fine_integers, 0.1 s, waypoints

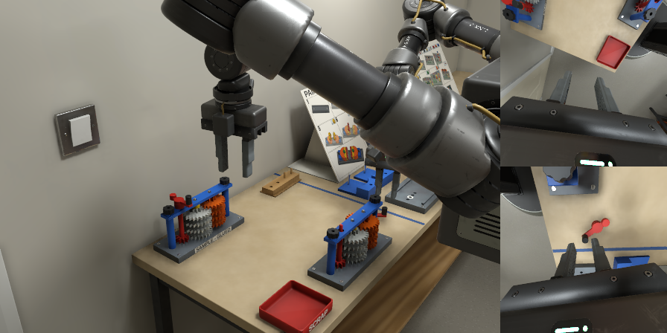R 382 -200 891, 0 0 -100, 98 19 0, 28. L 487 252 1098, 0 0 -100, -98 -18 0, 41. Base. Camera -69 867 1487, 58 -69 -42, -77 -64 -2
38199,-20027,89055,-19942,-24250,58,2755,48702,25210,109833,-24059,20158,7,4120,0,0,0

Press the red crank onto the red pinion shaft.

38057,-20311,88201,-17575,-26012,83,2758,48680,25249,109860,-24078,20216,-1,4120,5,-1,0
